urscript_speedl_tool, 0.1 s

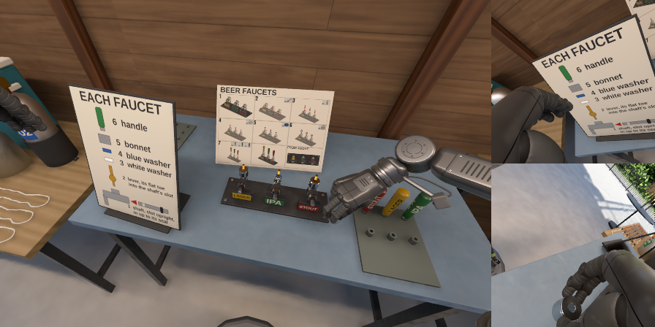R 243 492 292, -17 98 0, -94 -16 -31, 21, tips 15 30 124, 24 66 125, 6 67 125, -10 42 56, -22 42 51. L -323 195 221, 0 100 0, 16 0 -99, 96, tips 15 12 123, 21 -106 124, 4 -106 125, -13 -107 122, -28 -104 102. Base. Head -9 45. Camera 619, 0 71 70, 100 0 0

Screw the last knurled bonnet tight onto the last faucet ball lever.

speedl(in_tool([-0.192, 0.128, -0.036, -0.21, -0.06, -0.41]), a=5) # right
rq_move(239) # right
set_thumb([0.000, 0.000, 0.000]) # right
set_index([0.000, 0.000, 0.000]) # right
set_middle([0.000, 0.000, 0.000]) # right
set_ring([0.000, 0.000, 0.000]) # right
set_little([0.000, 0.000, 0.000]) # right
speedl(in_tool([-0.001, -0.003, 0.001, 0.00, 0.00, 0.00]), a=5) # left
rq_move(0) # left
set_thumb([0.000, 0.000, 0.000]) # left
set_index([0.000, 0.000, 0.000]) # left
set_middle([0.000, 0.000, 0.000]) # left
set_ring([0.000, 0.000, 0.000]) # left
set_little([0.000, 0.000, 0.000]) # left
set_base([0.000, 0.000, 0.00])
set_head([0.00, 0.00])
